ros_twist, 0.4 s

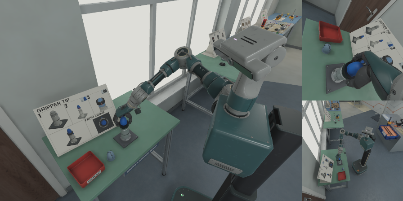R 569 -50 135, 0 0 -100, 83 55 0, 50, tips 13 12 124, 23 78 125, 6 75 125, -10 42 56, -22 42 51. Base. Camera 148 474 844, 33 -71 -63, -90 -43 1

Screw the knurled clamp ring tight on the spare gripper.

twist: {linear: {x: -0.002, y: -0.005, z: -0.001}, angular: {x: 0.00, y: -0.01, z: -1.60}}
gripper: {position: 0.035}
thumb: {thumb_x: 0.000, thumb_y: 0.000, thumb_z: 0.000}
index: {index_x: 0.001, index_y: -0.003, index_z: 0.000}
middle: {middle_x: 0.000, middle_y: 0.000, middle_z: 0.000}
ring: {ring_x: 0.000, ring_y: 0.000, ring_z: 0.000}
little: {little_x: 0.000, little_y: 0.000, little_z: 0.000}
cmd_vel: {linear: {x: 0.000, y: 0.000}, angular: {z: 0.000}}
